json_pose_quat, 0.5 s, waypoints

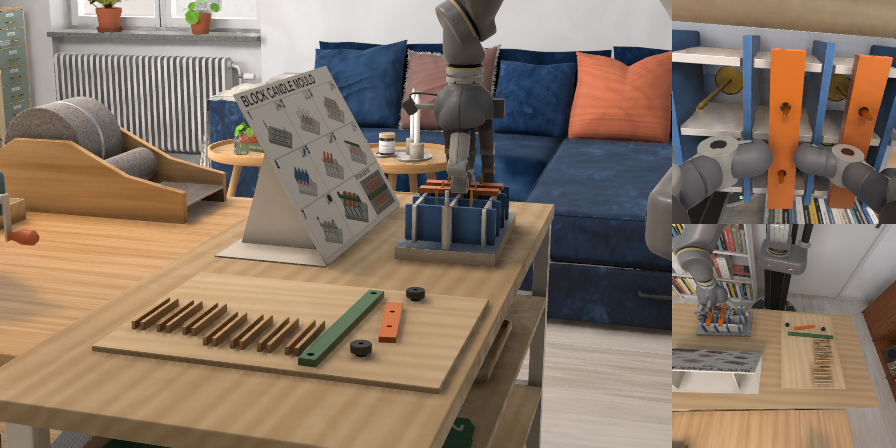R 514 -208 873, -1 -2 -100, 18 -98 2, 14, tips 0 -20 158, 30 100 175, 0 17 160, -30 95 176. Camera -26 1428 1264, 41 -87 -26, -90 -43 -1
{"arm": {"position": [0.514, -0.208, 0.873], "rotation": [0.009, 0.996, 0.090, -0.004], "gripper": 0.014, "thumb": [0.000, -0.020, 0.158], "index": [0.030, 0.100, 0.175], "middle": [0.000, 0.017, 0.160], "ring": [-0.030, 0.095, 0.176]}}

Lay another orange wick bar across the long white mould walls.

{"arm": {"position": [0.513, -0.207, 0.870], "rotation": [0.010, 0.996, 0.090, -0.003], "gripper": 0.001, "thumb": [0.000, -0.020, 0.157], "index": [0.030, 0.099, 0.175], "middle": [0.000, 0.016, 0.160]}}
